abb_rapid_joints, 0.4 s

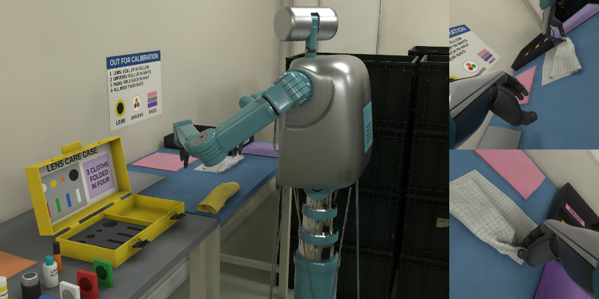R joints 67 62 -84 112 53 -67 61, 433 -287 851, -32 2 -95, 94 -7 -32, 0, tips 15 45 121, 20 57 125, 4 54 124. L joints 54 32 -63 92 64 -41 -11, 531 39 887, 13 -22 -97, -51 82 -26, 40, tips 15 -19 124, 21 -74 125, 4 -74 125. Torso joints 325. Base. Camera -378 1782 1462, 38 -89 -26, -92 -39 1
T_ROB_R: MoveAbsJ [66.9,61.8,-84.1,111.7,52.9,-67.0,60.8], vmax, fine, tool0;
T_ROB_R: g_MoveTo 0.0;
T_ROB_R: Set_thumb [15.0,45.5,121.2];
T_ROB_R: Set_index [20.4,56.9,125.0];
T_ROB_R: Set_middle [4.3,54.4,123.6];
T_ROB_L: MoveAbsJ [54.4,31.7,-62.9,91.9,64.3,-41.3,-11.3], vmax, fine, tool0;
T_ROB_L: g_MoveTo 40.0;
T_ROB_L: Set_thumb [14.8,-19.1,124.2];
T_ROB_L: Set_index [21.1,-74.1,125.2];
T_ROB_L: Set_middle [4.2,-74.1,125.0];
Set_torso [324.6];
Set_base [0.0,0.0,0.0];

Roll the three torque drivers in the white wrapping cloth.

T_ROB_R: MoveAbsJ [69.5,57.3,-83.7,103.1,62.1,-69.2,49.8], vmax, fine, tool0;
T_ROB_R: Set_thumb [18.2,64.7,112.2];
T_ROB_R: Set_index [19.7,39.6,117.6];
T_ROB_R: Set_middle [4.9,48.5,121.2];
T_ROB_L: MoveAbsJ [54.4,31.7,-62.9,91.9,64.3,-41.2,-11.3], vmax, fine, tool0;
T_ROB_L: Set_thumb [14.9,-18.9,124.2];
T_ROB_L: Set_middle [4.2,-74.2,125.0];
Set_base [-0.2,-0.1,0.0];
